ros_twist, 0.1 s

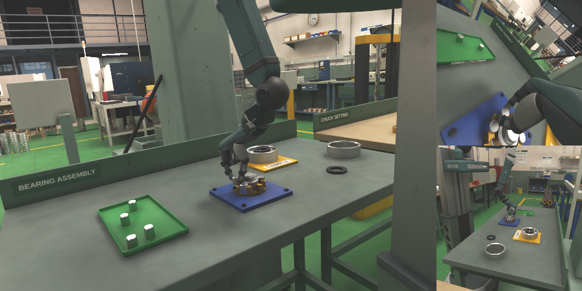R 355 208 59, 0 0 -100, 84 54 0, 7, tips 15 31 124, 16 60 125, 7 45 62. Base. Camera -348 425 318, 94 -24 -23, -27 -96 -9

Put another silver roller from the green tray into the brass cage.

twist: {linear: {x: -0.051, y: -0.009, z: 0.002}, angular: {x: 0.00, y: 0.00, z: 0.00}}
gripper: {position: 0.000}
thumb: {thumb_x: 0.000, thumb_y: 0.000, thumb_z: 0.000}
index: {index_x: 0.000, index_y: 0.000, index_z: 0.000}
middle: {middle_x: 0.000, middle_y: 0.000, middle_z: 0.000}
cmd_vel: {linear: {x: 0.000, y: 0.000}, angular: {z: 0.00}}
